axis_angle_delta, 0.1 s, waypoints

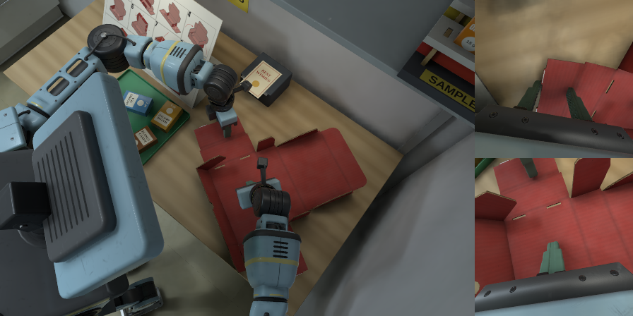R 566 -21 18, 5 51 -86, 99 -13 -2, 0. L 576 183 17, -2 -9 -100, -5 -100 9, 52. Base. Camera 379 -268 1003, 18 32 -93, 90 -43 3

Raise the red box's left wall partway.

right position: -0.2 0.1 -1.2; rotation: -0.50 0.87 -0.02 1.0
left position: 0.0 -0.6 -0.1; rotation: -0.74 -0.64 -0.21 0.1
base: 0.0 0.0 0.0
